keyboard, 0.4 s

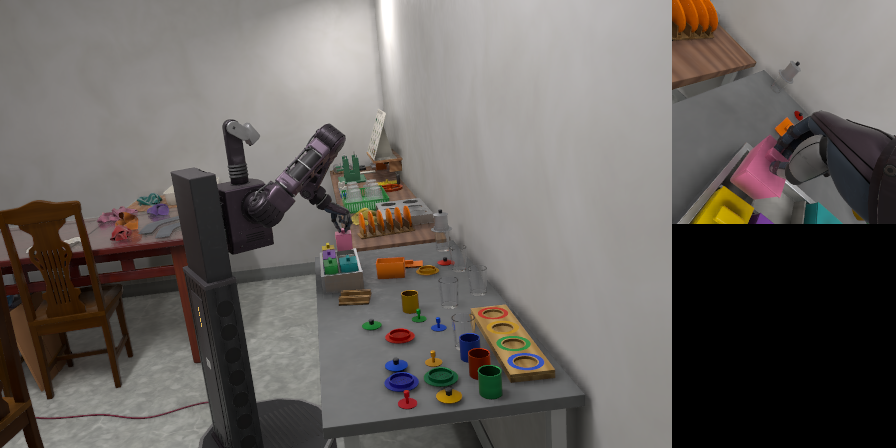R -42 591 2154, 4 100 0, 99 -4 9, 7, tips 13 28 104, 20 49 105, 5 48 105, -9 36 47, -18 35 43. Base. Camera 752, -3 25 97, 99 11 0

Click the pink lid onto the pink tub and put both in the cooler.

> d1 f37 x7
